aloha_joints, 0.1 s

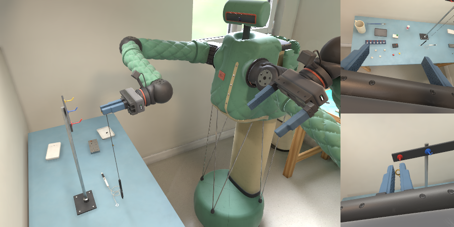R joints 102 4 -95 92 -164 86 94, 878 264 1275, 100 1 -10, 2 -100 1, 12. L joints 19 72 35 114 -92 97 7, 579 655 1370, 74 -19 -65, -23 -97 3, 110. Torso joints 675. Camera 1007 1002 1668, -39 -78 -50, -89 45 -1
[0.337, 1.251, 0.603, 1.988, -1.614, 1.688, 0.121, 1.00, 1.776, 0.069, -1.654, 1.609, -2.855, 1.503, 1.637, 0.11, 0.675]

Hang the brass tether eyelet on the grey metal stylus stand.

[0.337, 1.252, 0.603, 1.987, -1.613, 1.688, 0.121, 1.00, 1.811, 0.063, -1.697, 1.573, -2.824, 1.458, 1.667, 0.08, 0.675]
